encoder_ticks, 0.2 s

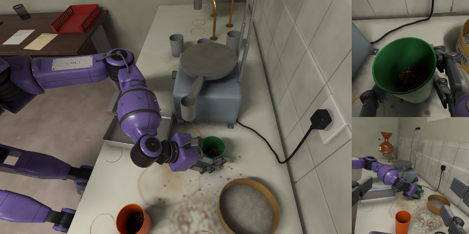R joints 47 60 48 114 -58 77 -19, 517 -272 366, 43 90 -7, 89 -43 -11, 128. L joints 109 52 -75 96 -153 88 95, 798 116 48, 75 33 -58, 38 -92 -3, 70. Torso joints 255. Camera 760 -175 628, -15 59 -79, 99 13 -9
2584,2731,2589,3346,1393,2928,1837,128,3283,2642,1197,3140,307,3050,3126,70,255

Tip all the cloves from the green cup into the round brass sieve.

2584,2731,2589,3346,1393,2928,1838,128,3287,2644,1200,3143,311,3055,3122,64,255
